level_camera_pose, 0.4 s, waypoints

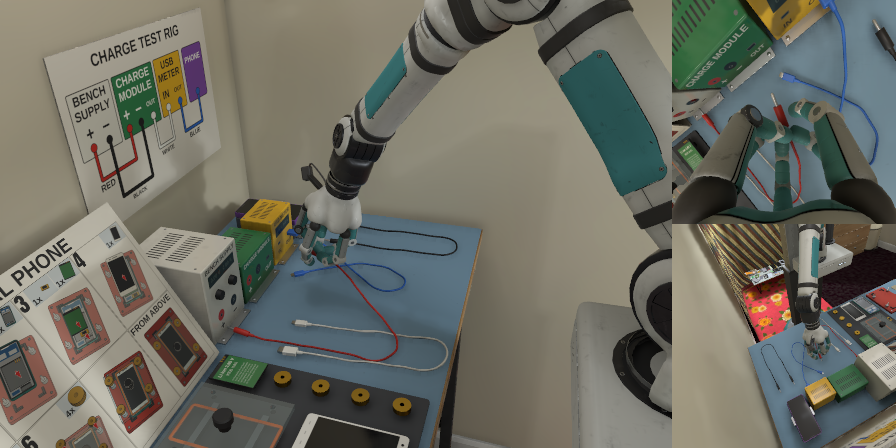R -57 572 888, -33 94 11, 89 34 -31, 3, tips 0 3 128, 21 -7 149, 9 10 133, -9 9 131, -18 -6 147. Base. Camera 647, -2 50 87, 100 4 0
R486643472467594511589534469003t500500500i500500500m500500500r500500500l500500500 B500500500

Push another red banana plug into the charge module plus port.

R485644470466594510589535471000t500502498i497501498m494495493r506496495 B500500501
